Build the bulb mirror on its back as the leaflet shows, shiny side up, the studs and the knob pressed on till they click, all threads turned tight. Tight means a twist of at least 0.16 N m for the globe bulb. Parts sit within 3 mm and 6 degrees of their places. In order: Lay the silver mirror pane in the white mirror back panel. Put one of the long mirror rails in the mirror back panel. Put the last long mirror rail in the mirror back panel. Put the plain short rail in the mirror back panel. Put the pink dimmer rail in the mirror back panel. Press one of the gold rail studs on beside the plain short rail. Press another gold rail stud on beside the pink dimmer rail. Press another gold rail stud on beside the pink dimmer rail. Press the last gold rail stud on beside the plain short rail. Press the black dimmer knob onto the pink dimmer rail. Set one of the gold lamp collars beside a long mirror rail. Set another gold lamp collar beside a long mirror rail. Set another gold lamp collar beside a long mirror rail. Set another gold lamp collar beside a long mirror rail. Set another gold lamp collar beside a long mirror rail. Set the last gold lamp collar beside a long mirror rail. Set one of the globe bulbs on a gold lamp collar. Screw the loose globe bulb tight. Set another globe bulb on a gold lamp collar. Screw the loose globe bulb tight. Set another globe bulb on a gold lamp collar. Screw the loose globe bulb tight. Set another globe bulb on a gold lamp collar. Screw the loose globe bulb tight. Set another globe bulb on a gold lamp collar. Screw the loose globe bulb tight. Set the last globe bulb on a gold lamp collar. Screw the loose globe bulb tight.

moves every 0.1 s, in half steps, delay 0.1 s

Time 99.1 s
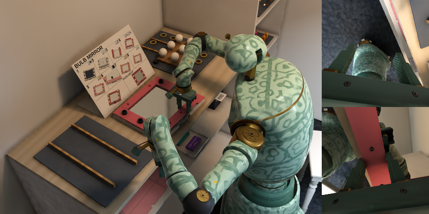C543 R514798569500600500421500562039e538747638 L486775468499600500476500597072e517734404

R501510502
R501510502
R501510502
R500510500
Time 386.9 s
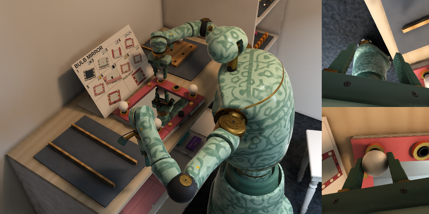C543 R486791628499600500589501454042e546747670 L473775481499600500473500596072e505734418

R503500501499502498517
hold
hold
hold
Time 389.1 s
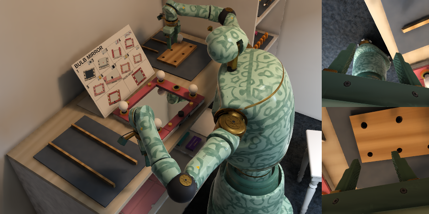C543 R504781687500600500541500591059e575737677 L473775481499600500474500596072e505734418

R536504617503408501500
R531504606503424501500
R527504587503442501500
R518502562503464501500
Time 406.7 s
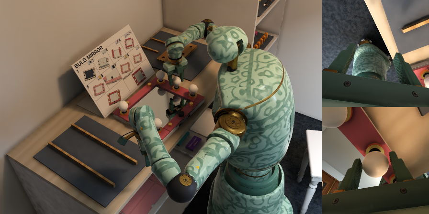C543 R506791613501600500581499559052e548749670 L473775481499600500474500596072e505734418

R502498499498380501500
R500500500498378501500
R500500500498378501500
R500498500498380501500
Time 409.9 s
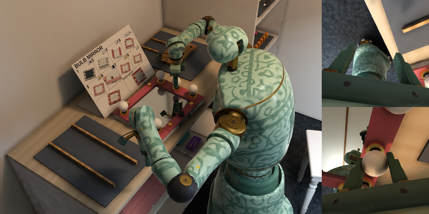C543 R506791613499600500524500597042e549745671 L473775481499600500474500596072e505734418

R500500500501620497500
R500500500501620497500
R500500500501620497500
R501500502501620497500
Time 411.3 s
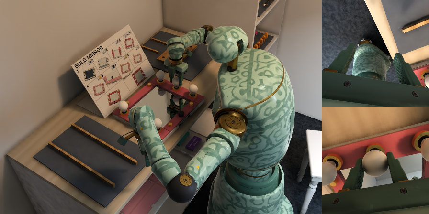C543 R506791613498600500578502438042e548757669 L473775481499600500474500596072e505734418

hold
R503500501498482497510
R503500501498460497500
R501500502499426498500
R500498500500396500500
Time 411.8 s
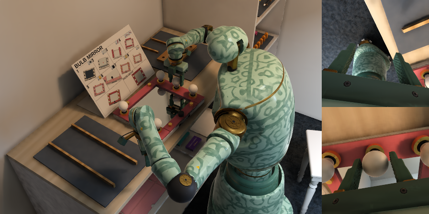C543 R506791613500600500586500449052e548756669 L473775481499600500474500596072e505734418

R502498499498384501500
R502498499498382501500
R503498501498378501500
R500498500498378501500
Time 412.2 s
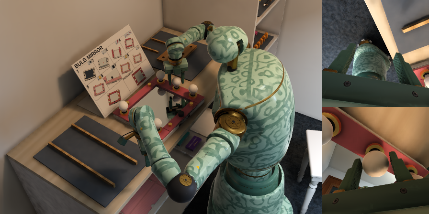C543 R506791613500600500596500527052e548751670 L473775481499600500474500596072e505734418

R500500500498378501500
R502500499498378501500
R503498501498378501500
R501498502499378503500
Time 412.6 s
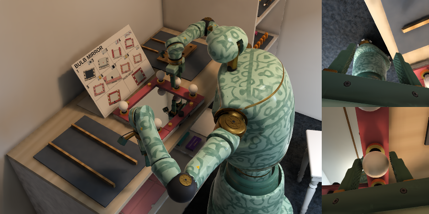C543 R506791613500600500538500592052e548746671 L473775481499600500474500596072e505734418

R500498500499378503500
R500498500498380501500
R502498499500380500500
R500500500498378501500
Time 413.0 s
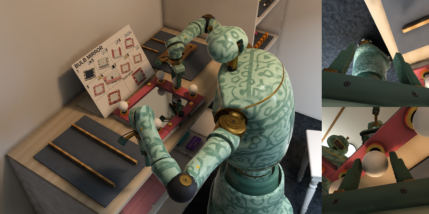C543 R506791613500600500451500587052e549742671 L473775481499600500474500596072e505734418

R502500499498378501500
R500498500498380501500
R500498500500378500500
R500498500500380500500
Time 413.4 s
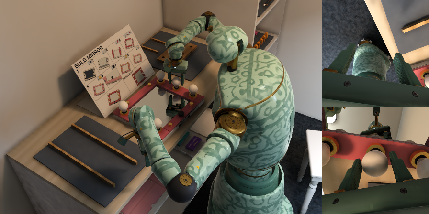C543 R506791613500600500401500516052e549738671 L473775481499600500474500596072e505734418

R502498499498380501500
R502498499498380501500
R500500500498380501500
R500500500500386500500
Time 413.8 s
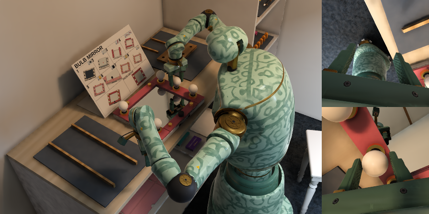C543 R506791613500600500426500433052e549735671 L473775481499600500474500596072e505734418

R500498500500430500500
R502498499500474500500
hold
hold
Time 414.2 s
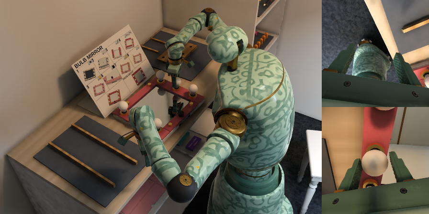C543 R506791613500600500471500404052e549733671 L473775481499600500474500596072e505734418

R501500502500518500495
R501500502500540500500
R500500500500574500495e500502500
R502500499502602499500
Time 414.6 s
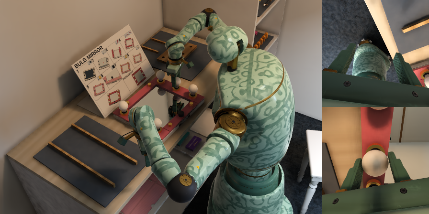C543 R506791613500600500459500409047e549734671 L473775481499600500474500596072e505734418

R502500499502616499495
R502500499500620500500
R502500499500622500495
R502500499502620499500
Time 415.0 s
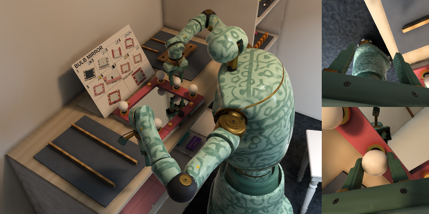C543 R506791613500600500405500467043e549736671 L473775481499600500474500596072e505734418

R501500497502620499500
R499500498502620499500
R499500498499620498500
R499500498499620498500
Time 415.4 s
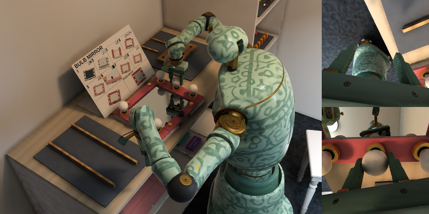C543 R506791613500600501415499553043e549740671 L473775481499600500474500596072e505734418

R499500498499620498500
R499500498499620498500
R497500499500620500500
R498500501502620499500
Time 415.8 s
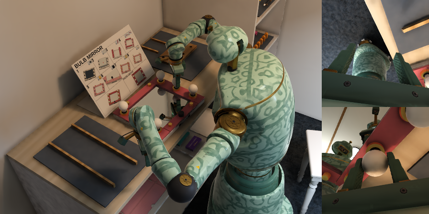C543 R507791613500600500488500599043e549744671 L473775481499600500474500596072e505734418

R498500501502620499500
R498500501502622499500
R498500501502620499500
R499500503502620499500
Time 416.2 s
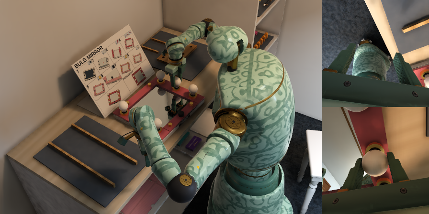C543 R506791612500600499570500572043e549749671 L473775481499600500473500596072e505734418

R499500503503620498500
R499500503502614496500
R501500502501572497500
R501500502501528497500
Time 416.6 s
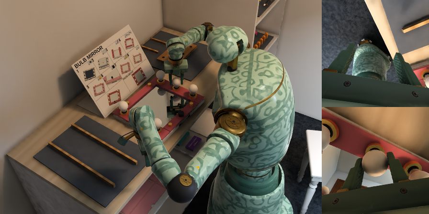C543 R506792612499600499600501494043e548754670 L473775481499600500473500596072e505734418

hold
hold
R501500502500502500505
R501500502500502500522
hold
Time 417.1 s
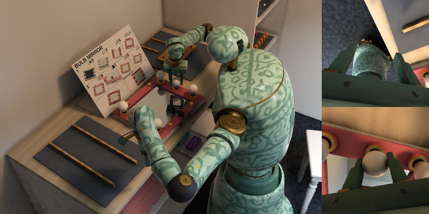C543 R506792613500600500599500483043e548754670 L473775481499600500474500596072e505734418

hold
R502498499
hold
hold
R500496500
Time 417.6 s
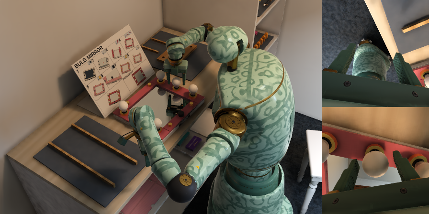C543 R506792613500600500598500482065e548754670 L473775481499600500474500596072e505734418

R500482500
R502464499
R502440499
R501422502
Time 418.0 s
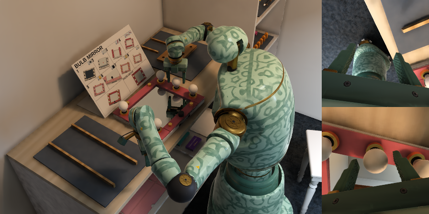C543 R506788613500600500598500482065e547752670 L473775481499600500474500596072e505734418

R506414517
R513420539
R520444565
R524468584
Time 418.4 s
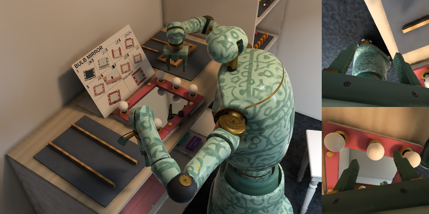C543 R507771617500600500598500482065e548742671 L473775481499600500474500596072e505734418

R525484588
R523488582
R518492562
R513494544
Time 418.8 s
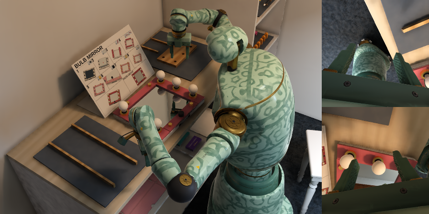C543 R512766635500600500598500482065e565738676 L473775481499600500474500596072e505734418

R508498528
R505498516
hold
hold
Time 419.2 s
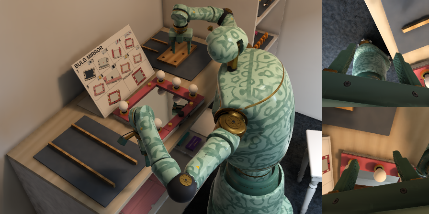C543 R514765642500600500598500482065e571738677 L473775481499600500473500596072e505734418

R500500500
hold
hold
hold
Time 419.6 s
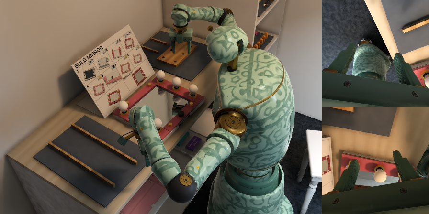C543 R514765642501600500598500482065e571738677 L473775481499600500474500596072e505734418

hold
hold
hold
hold
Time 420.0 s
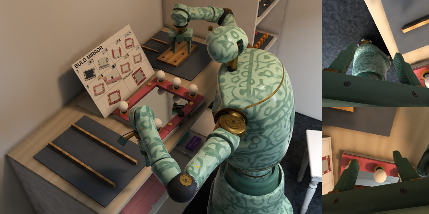C543 R514765642501600500598500482065e571738677 L473775481499600500474500596072e505734418

done
